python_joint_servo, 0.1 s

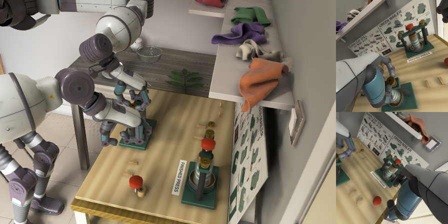R joints 104 70 -77 119 69 -60 32, 687 -276 231, 2 1 -100, 93 37 2, 29, tips 24 24 134, 25 92 135, 8 54 93. L joints 115 26 -95 122 51 -101 110, 624 -36 192, 2 2 -100, -96 -29 -2, 6, tips 13 -39 133, 37 -76 136, 9 -55 87. Torso joints 454. Base. Camera 936 -907 841, -16 80 -58, 97 24 6
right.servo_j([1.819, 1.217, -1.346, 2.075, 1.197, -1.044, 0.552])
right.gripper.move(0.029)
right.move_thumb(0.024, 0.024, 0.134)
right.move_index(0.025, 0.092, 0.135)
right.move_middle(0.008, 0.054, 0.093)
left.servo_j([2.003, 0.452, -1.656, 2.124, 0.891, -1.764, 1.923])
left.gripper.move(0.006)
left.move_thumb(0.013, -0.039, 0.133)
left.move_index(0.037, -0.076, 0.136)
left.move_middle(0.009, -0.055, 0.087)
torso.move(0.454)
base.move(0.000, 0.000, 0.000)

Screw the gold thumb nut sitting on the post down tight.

right.servo_j([1.819, 1.216, -1.346, 2.075, 1.197, -1.045, 0.552])
left.servo_j([2.002, 0.454, -1.656, 2.123, 0.892, -1.761, 1.920])
left.gripper.move(0.000)
left.move_thumb(0.011, -0.041, 0.133)
left.move_index(0.040, -0.073, 0.135)
left.move_middle(0.009, -0.055, 0.086)
